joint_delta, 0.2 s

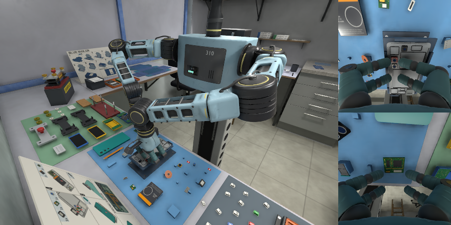R joints 91 58 -119 125 -99 70 -25, 327 -204 16, -14 0 -99, 6 -100 -1, 37, tips 19 -27 111, 19 26 111, -19 26 111, -19 -26 111. L joints 86 15 -105 83 -87 76 -22, 457 19 44, -9 0 -100, 1 -100 -1, 12, tips 19 14 109, 19 -14 108, -19 -14 109, -19 14 109. Torso joints 709. Base. Camera 725 354 506, -64 -57 -52, -67 74 0

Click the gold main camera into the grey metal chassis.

R500500500500500500500499t500500500i500500500m500500500r500500500 L505501503503503505501501t500500500i500500500m500500499r500500499 B500500500
